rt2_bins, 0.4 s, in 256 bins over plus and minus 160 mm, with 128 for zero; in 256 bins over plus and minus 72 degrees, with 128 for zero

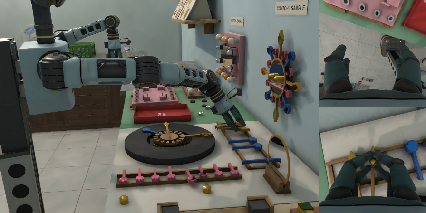R 732 -227 39, 50 -28 -82, -50 -87 0, 0, tips 19 -5 132, 19 8 132, -19 11 132, -19 -10 132. L 383 395 227, 0 0 -100, 0 -100 0, 112, tips 19 66 131, 19 -66 131, -19 -66 131, -19 66 131. Base. Camera 53 -1240 488, 31 90 -29, 94 -34 -4

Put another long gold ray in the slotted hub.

0 92 117 157 128 128 109 255 128 128 128 128 128 128 128 128 128 128 128 128 128 128 128 128 128 128 0 128 128 128 128 128 128 128 128 128 128 128 128 128 128 128
